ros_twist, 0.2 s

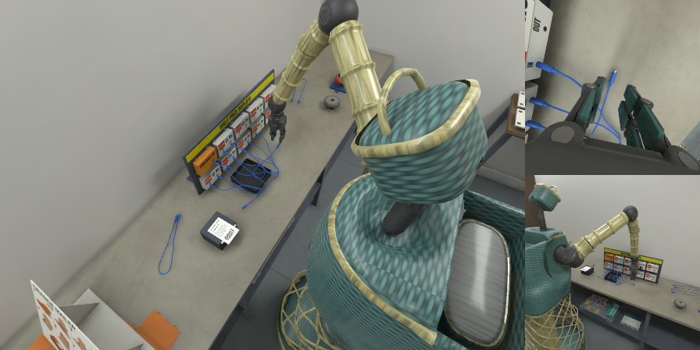R 619 -549 892, 1 -6 -100, -100 -8 0, 34. Base. Camera 147 337 1912, 33 -49 -81, -86 -51 -4

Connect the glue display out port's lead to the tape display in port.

twist: {linear: {x: -0.017, y: -0.006, z: -0.059}, angular: {x: 0.00, y: 0.00, z: -0.18}}
gripper: {position: 0.034}
cmd_vel: {linear: {x: 0.000, y: 0.000}, angular: {z: 0.00}}
